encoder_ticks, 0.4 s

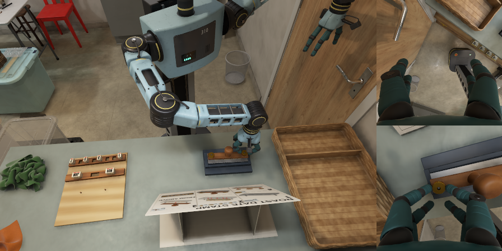R joints 82 14 -97 79 -96 80 19, 492 -13 78, 0 0 -100, -68 -73 0, 24, tips 19 -21 131, 19 19 131, -19 19 130, -19 -19 130. L joints -5 115 19 101 117 -98 108, 402 412 347, 0 0 -100, 0 -100 0, 112, tips 19 66 131, 19 -66 131, -19 -66 131, -19 66 131. Torso joints 726. Base. Camera 775 -439 863, -53 30 -80, 55 84 -5
2982,2207,950,2942,954,2959,2262,24,19,-21,131,19,19,131,-19,19,130,-19,-19,130,1995,3357,2264,3199,3384,939,3280,112,19,66,131,19,-66,131,-19,-66,131,-19,66,131,726,0,0,2048

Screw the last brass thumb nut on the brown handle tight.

2986,2222,945,2960,959,2956,2024,26,19,-21,131,19,21,131,-19,21,131,-19,-21,131,1995,3357,2264,3199,3384,939,3279,112,19,66,131,19,-66,131,-19,-66,131,-19,66,131,726,0,0,2048
